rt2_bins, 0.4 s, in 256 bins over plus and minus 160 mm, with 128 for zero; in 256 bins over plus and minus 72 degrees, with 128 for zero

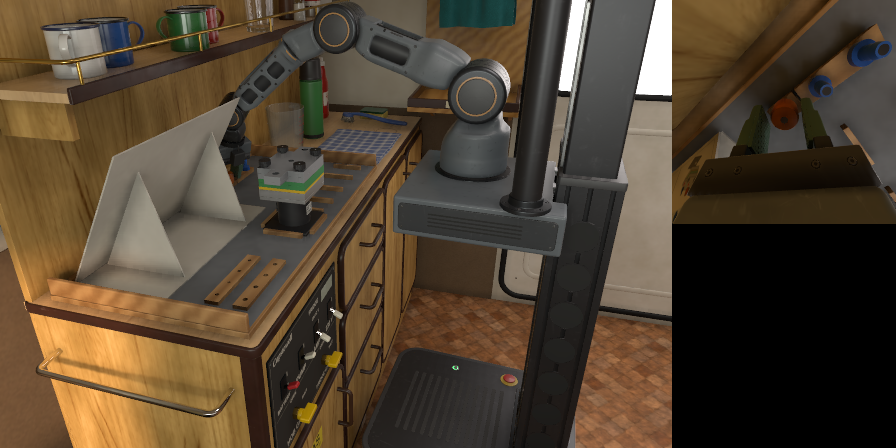R 687 -9 850, 30 -15 -94, -45 -89 0, 41. Base. Camera -80 1121 1341, 34 -83 -44, -93 -37 -2

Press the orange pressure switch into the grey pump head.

0 128 128 128 128 128 128 187 128 128 128
